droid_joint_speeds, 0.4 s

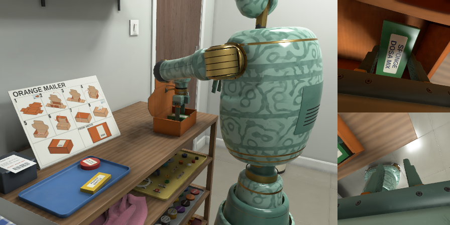R joints 120 59 -120 125 107 -83 89, 434 -259 172, 16 0 -99, 3 -100 0, 40. L joints 85 -3 -99 63 108 -91 116, 505 -54 47, 0 -1 -100, 36 -93 1, 57. Torso joints 303. Base. Camera -484 1047 535, 66 -68 -30, -71 -70 3

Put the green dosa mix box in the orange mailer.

[0.00, 0.00, 0.00, 0.00, 0.00, 0.00, 0.00, 0.64, -0.10, -0.05, -0.01, -0.15, -0.07, 0.07, -0.11, 0.35, 0.000, 0.000, 0.000, 0.000]
